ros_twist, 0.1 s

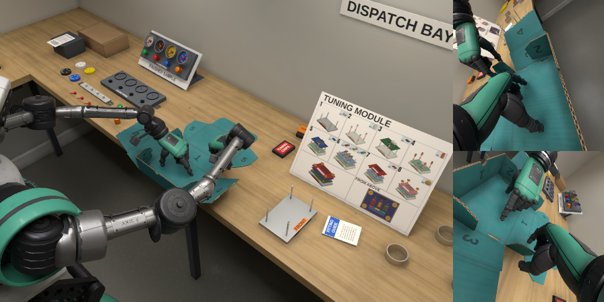R 649 -130 935, 17 0 -99, 8 100 2, 29, tips 15 16 125, 15 77 125, 6 43 74, -10 40 66, -22 39 59. L 548 -9 893, 0 0 -100, -32 95 0, 69, tips 15 11 123, 15 -103 124, 6 -43 74, -10 -41 66, -22 -39 60. Base. Camera -51 -802 1886, 54 50 -68, 68 -74 0

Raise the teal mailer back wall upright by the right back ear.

right_twist: {linear: {x: 0.003, y: -0.004, z: -0.003}, angular: {x: 0.00, y: 0.00, z: 0.00}}
right_gripper: {position: 0.029}
right_thumb: {thumb_x: 0.000, thumb_y: 0.000, thumb_z: 0.000}
right_index: {index_x: 0.000, index_y: 0.000, index_z: 0.000}
right_middle: {middle_x: 0.000, middle_y: 0.000, middle_z: 0.000}
right_ring: {ring_x: 0.000, ring_y: 0.000, ring_z: 0.000}
right_little: {little_x: 0.000, little_y: 0.000, little_z: 0.000}
left_twist: {linear: {x: 0.000, y: 0.000, z: 0.000}, angular: {x: 0.00, y: 0.00, z: 0.00}}
left_gripper: {position: 0.054}
left_thumb: {thumb_x: -0.008, thumb_y: 0.011, thumb_z: -0.008}
left_index: {index_x: 0.000, index_y: 0.000, index_z: 0.000}
left_middle: {middle_x: 0.000, middle_y: 0.000, middle_z: 0.000}
left_ring: {ring_x: 0.000, ring_y: 0.000, ring_z: 0.000}
left_little: {little_x: 0.000, little_y: 0.000, little_z: 0.000}
cmd_vel: {linear: {x: 0.000, y: 0.000}, angular: {z: 0.00}}
